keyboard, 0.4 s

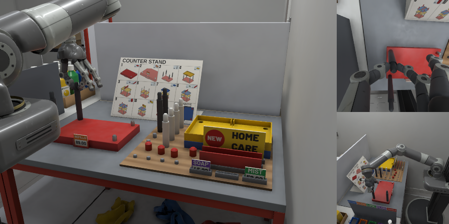R -397 299 1227, 6 100 -2, 94 -7 -33, 14, tips 0 -19 175, 30 96 176, 0 18 177, -30 95 176. Base. Camera 491, 0 33 94, 100 1 0

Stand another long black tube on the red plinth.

> z5 thumb 0 -3 0 middle 0 3 0
